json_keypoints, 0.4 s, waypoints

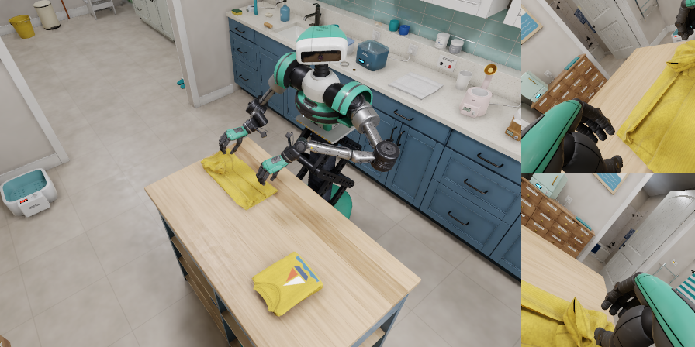R 523 -116 108, 45 -12 -88, 86 -20 47, 26, tips 15 27 124, 21 67 125, 4 67 125, -13 68 122, -27 70 109. L 510 173 134, 18 -10 -98, -89 41 -21, 30, tips 15 -25 124, 21 -69 126, 4 -69 125, -12 -70 121, -28 -72 109. Base. Camera 1151 1036 1200, -42 -59 -69, -79 61 -5
{"right": {"points": [468.8, -100.8, 213.9, 503.3, -111.1, 97.2, 542.5, -120.2, 118.4], "thumb": [15.0, 26.6, 124.3], "index": [20.8, 67.1, 125.3], "middle": [3.9, 67.2, 125.3], "ring": [-13.0, 67.8, 122.0], "little": [-27.3, 70.1, 108.9]}, "left": {"points": [488.0, 184.3, 251.3, 488.0, 182.9, 128.8, 532.2, 162.6, 139.1], "thumb": [15.0, -24.6, 124.4], "index": [21.3, -69.3, 125.5], "middle": [3.9, -69.4, 125.3], "ring": [-12.3, -70.0, 121.5], "little": [-27.8, -71.7, 109.5]}, "base": [0.0, 0.0, 0.000]}

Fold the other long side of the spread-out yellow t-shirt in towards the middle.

{"right": {"points": [492.7, -66.0, 183.1, 527.1, -92.7, 69.0, 558.7, -115.3, 92.9], "thumb": [15.1, 26.5, 124.3], "little": [-27.2, 70.3, 108.9]}, "left": {"points": [488.0, 184.4, 251.6, 487.9, 183.1, 129.1, 532.3, 162.7, 139.4], "thumb": [15.1, -24.4, 124.4], "index": [21.3, -69.4, 125.5], "middle": [3.9, -69.8, 125.3], "ring": [-12.2, -70.3, 121.5], "little": [-27.8, -71.8, 109.5]}}
